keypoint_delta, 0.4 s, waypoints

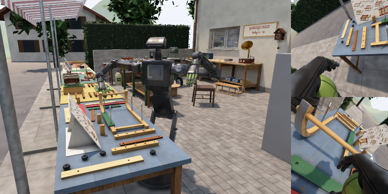R -400 479 1864, 1 100 -2, 36 -2 -93, 57, tips 15 11 124, 24 83 125, 7 83 125, -10 40 66, -21 39 59. L 332 280 1466, 0 100 0, 47 0 88, 96, tips 15 12 123, 21 -106 124, 4 -106 125, -13 -107 122, -28 -104 102. Base. Camera 592, 0 25 97, 100 0 0

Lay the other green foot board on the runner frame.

R506563487497500504501500496t500500500i500500500m500501500l500500500 L500500500500500499500500499 B500500500
